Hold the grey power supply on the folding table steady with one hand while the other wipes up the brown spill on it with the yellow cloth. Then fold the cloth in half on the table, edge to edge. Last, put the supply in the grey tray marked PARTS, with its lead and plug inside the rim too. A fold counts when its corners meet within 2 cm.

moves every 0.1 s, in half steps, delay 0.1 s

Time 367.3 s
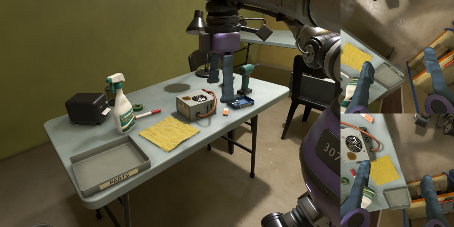C529 R542558445500600500509500400100e603509495 L526551366500600500509500400100e558508294

hold
R500504500 L500504500
R500516500e500516500 L500514500e500516500
R500530500e500532500 L500530500e500530500
R500542500e500540500 L500542500e500540500
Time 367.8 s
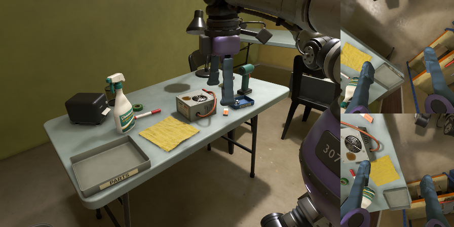C529 R542561444500600500509500400100e603511495 L526554366500600500509500400100e557510294

R500550500e500544502 L500550500e498544498
R500546500e500544500 L500548500e498544498
R500542500e500542500 L500544500e500542500
R500542500e500542500 L500542500e500542500
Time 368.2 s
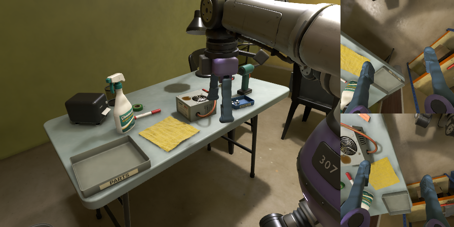C529 R542571444500600500509500400100e603520496 L526564366500600500509500400100e557519294

R500542500e500542500 L500540500e500542500
R500540500e500540500 L500540500e500542500
R500538500e500540500 L500540500e500540500
R500538500e500540500 L500538500e500540500
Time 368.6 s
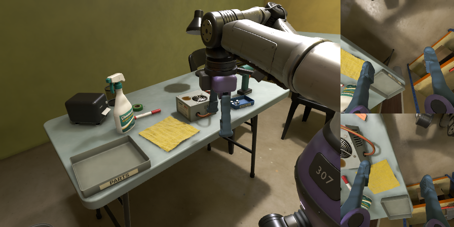C529 R542580444500600500509500400100e603529496 L526573366500600500509500400100e557528293

R500538500e500540500 L500538500e500538500
R500532500e500536498 L500532500e502536502
R500520500e502526498 L500518500e502526504
R500506500
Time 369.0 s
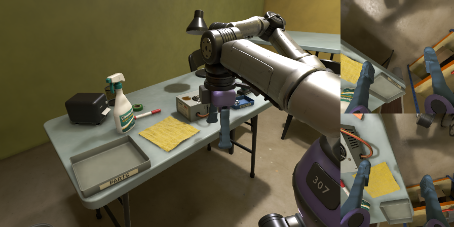C529 R542588444500600500509500400100e603538495 L526581366500600500509500400100e557537294

hold
R500500500
hold
hold
